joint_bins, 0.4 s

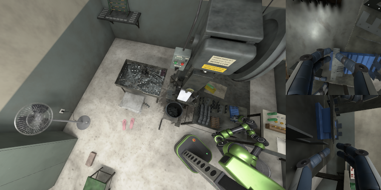R joints -8 17 80 27 -72 -49, 686 12 752, 56 79 -23, 14 19 97, 16, tips 0 -17 145, 12 16 147, -12 16 146. L joints -14 21 98 -31 -92 -135, 608 146 784, 0 0 -100, 77 64 0, 10, tips 0 14 145, 12 -13 147, -12 -13 146. Torso joints 472. Base. Camera -281 757 2167, 15 31 -94, 76 -64 -9

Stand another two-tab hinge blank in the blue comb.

123 136 117 126 134 131 33 128 128 128 128 128 128 128 128 128 128 126 123 128 134 132 21 128 128 128 128 128 128 128 128 128 128 128 128 128
